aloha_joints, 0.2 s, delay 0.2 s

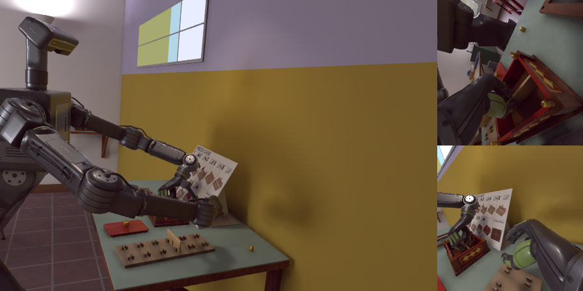R joints 59 33 -72 54 -30 52 133, 584 -96 124, -24 77 -60, 79 51 34, 30, tips 15 25 124, 24 70 126, 6 70 126, -10 40 66, -22 39 60. L joints 67 25 -80 52 115 -95 -152, 487 130 44, 7 -42 -90, 98 22 -2, 2, tips 15 -38 124, 21 -55 126, 4 -56 125, -10 -41 66, -22 -39 60. Torso joints 455. Base. Camera 389 -1193 535, 21 97 -15, 98 -20 10
[1.164, 0.433, -1.402, 0.907, 1.999, -1.655, -2.651, 0.03, 0.015, -0.038, 0.124, 0.021, -0.055, 0.126, 0.004, -0.056, 0.125, -0.010, -0.041, 0.066, -0.022, -0.039, 0.060, 1.033, 0.582, -1.254, 0.935, -0.515, 0.900, 2.315, 0.31, 0.015, 0.025, 0.124, 0.024, 0.070, 0.126, 0.006, 0.070, 0.126, -0.010, 0.040, 0.066, -0.022, 0.039, 0.060, 0.455, 0.000, 0.000, 0.000]

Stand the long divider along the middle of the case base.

[1.171, 0.439, -1.397, 0.918, 2.001, -1.661, -2.641, 0.22, 0.015, -0.028, 0.125, 0.022, -0.066, 0.126, 0.004, -0.065, 0.125, -0.010, -0.041, 0.066, -0.021, -0.039, 0.060, 1.033, 0.582, -1.254, 0.935, -0.515, 0.900, 2.315, 0.31, 0.015, 0.024, 0.124, 0.024, 0.069, 0.126, 0.006, 0.070, 0.125, -0.010, 0.040, 0.066, -0.021, 0.039, 0.060, 0.455, 0.000, 0.000, 0.000]
